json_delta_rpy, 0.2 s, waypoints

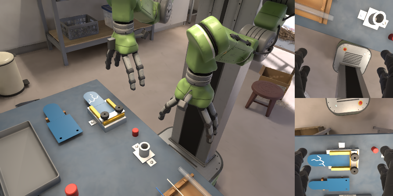R 375 -68 983, 0 0 -100, 7 100 0, 126, tips 18 -74 147, 18 74 147, -18 74 147, -18 -74 147. L 360 198 943, 0 0 -100, 23 -97 0, 126, tips 18 74 147, 18 -74 147, -18 -74 147, -18 74 147. Base. Camera 758 421 1377, -56 -55 -62, -73 68 5

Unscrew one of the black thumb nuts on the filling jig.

{"right": {"position": {"x": 0.4, "y": 0.1, "z": -0.2}}, "left": {"position": {"x": 0.3, "y": 0.2, "z": -0.2}, "rotation": {"roll": 0.1, "pitch": 0.1, "yaw": -0.3}}, "base": {"forward": 43.3, "left": -6.8, "turn_left": 2.4}}
